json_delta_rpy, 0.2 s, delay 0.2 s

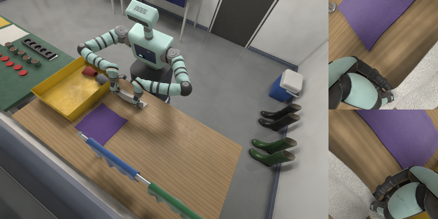R 435 -51 886, -46 1 -89, 89 -4 -46, 0, tips 16 34 103, 22 46 104, 4 48 105. L 444 137 886, -46 2 -89, -89 4 46, 0, tips 12 -36 103, 17 -47 105, 2 -46 104. Base. Camera 954 525 1832, -50 -17 -85, -47 88 10

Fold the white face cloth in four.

{"right": {"position": {"x": 13.4, "y": 0.1, "z": -11.0}, "rotation": {"roll": 0.4, "pitch": 4.2, "yaw": 0.1}, "middle": {"middle_x": -0.3, "middle_y": -1.8, "middle_z": -0.5}}, "left": {"position": {"x": 13.6, "y": -0.1, "z": -11.0}, "rotation": {"roll": 0.0, "pitch": 4.1, "yaw": 0.0}}}
